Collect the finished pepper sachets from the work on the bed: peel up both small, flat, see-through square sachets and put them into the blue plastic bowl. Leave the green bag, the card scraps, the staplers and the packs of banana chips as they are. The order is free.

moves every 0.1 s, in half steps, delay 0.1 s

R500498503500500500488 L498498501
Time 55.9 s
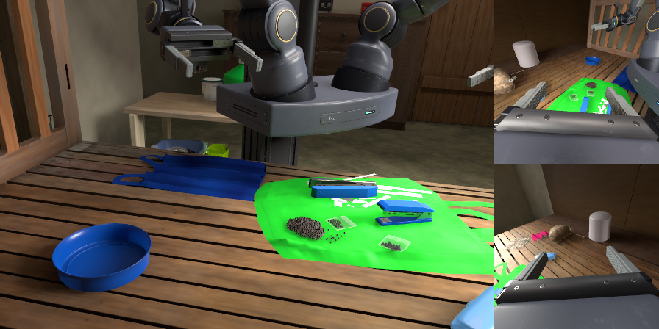C523 R495529400552525419416501446110e483441465 L628539446416524452452507587110e658464519

R510510505503496500500
R525528510506490500467
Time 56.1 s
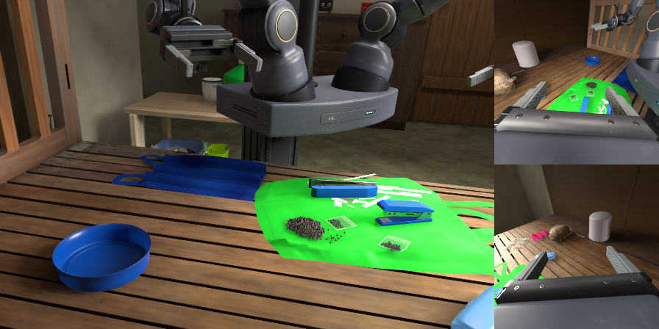C523 R495529400553525419416501446110e484441465 L628539446416524452452507587110e658464519

R544550518511482501500 L501500502
R559566529517476504460
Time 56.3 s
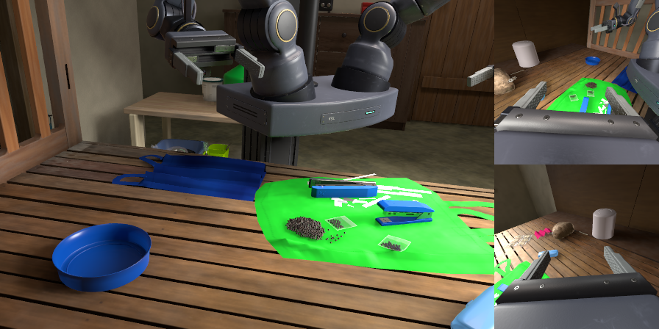C523 R497532400555527421418502444101e482442464 L628539446416524452452507587110e658464519

R568576537519474507470
R569578541519472510463
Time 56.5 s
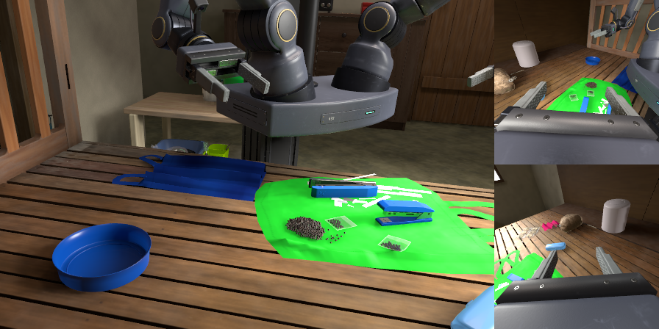C523 R503538403561532427422505437072e479444460 L628539446416524452452507587110e658464519

R566574544516472513500
R564574548516472515484
